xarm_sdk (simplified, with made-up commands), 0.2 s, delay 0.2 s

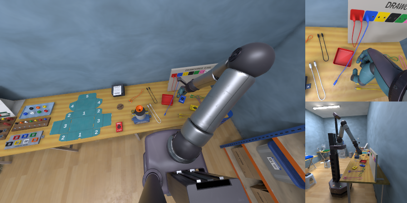R 476 -112 183, -16 43 -89, 85 -39 -35, 10, tips 17 29 106, 18 65 107, 7 44 74, -10 40 66, -21 39 59. Base. Camera 10 146 901, 51 -5 -86, -10 -99 0
arm.set_servo_cartesian([475.6, -112.1, 183.1, -158.7, -17.6, 58.7])
arm.set_gripper_position(90)
arm.move_thumb(17.3, 29.2, 106.2)
arm.move_index(17.5, 65.1, 107.4)
arm.move_middle(6.6, 43.7, 74.3)
arm.move_ring(-9.6, 40.2, 65.7)
arm.move_little(-21.3, 39.4, 59.2)
base.move(0.0, 0.0, 0.0)

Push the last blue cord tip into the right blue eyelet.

arm.set_servo_cartesian([451.7, -76.2, 144.7, -167.0, -18.6, 93.3])
arm.set_gripper_position(93)
arm.move_thumb(17.3, 29.4, 106.2)
arm.move_index(17.0, 65.3, 107.4)
arm.move_middle(6.6, 43.7, 74.5)
arm.move_ring(-9.6, 40.4, 65.4)
arm.move_little(-21.1, 39.1, 59.7)
base.move(0.1, 0.0, 0.0)
